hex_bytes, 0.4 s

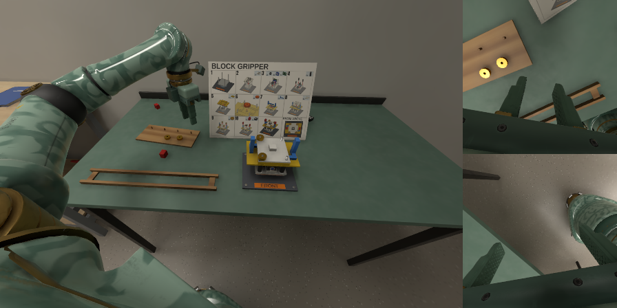R 438 248 -9, 0 100 1, -52 1 -85, 110. L -146 297 465, 0 100 -1, 68 -1 -73, 39. Base. Head 29 46. Camera 445, 0 72 70, 100 0 0

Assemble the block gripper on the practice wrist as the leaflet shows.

80080080080080080000073E4C7B017EF80855FA4B800800800800800
